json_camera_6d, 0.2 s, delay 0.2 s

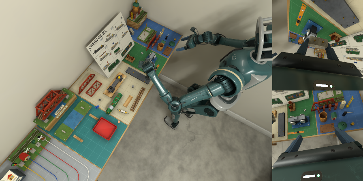R 346 -360 1173, -67 2 75, 45 -79 42, 110. L 71 -201 1128, 0 -28 96, -99 -15 -4, 55. Base. Camera 1057, 11 -42 -90
{"right": {"position": [0.346, -0.360, 1.173], "rotation": [-0.599, -0.613, -0.516, 0.446, -0.790, 0.421], "gripper": 0.110}, "left": {"position": [0.071, -0.201, 1.128], "rotation": [-0.160, 0.949, 0.273, -0.987, -0.153, -0.045], "gripper": 0.055}, "base": [0.000, 0.000, 0.000]}

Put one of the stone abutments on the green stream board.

{"right": {"position": [0.344, -0.360, 1.174], "rotation": [-0.600, -0.613, -0.515, 0.446, -0.790, 0.421], "gripper": 0.110}, "left": {"position": [0.070, -0.201, 1.129], "rotation": [-0.159, 0.949, 0.274, -0.987, -0.153, -0.043], "gripper": 0.047}, "base": [0.035, 0.031, 0.038]}
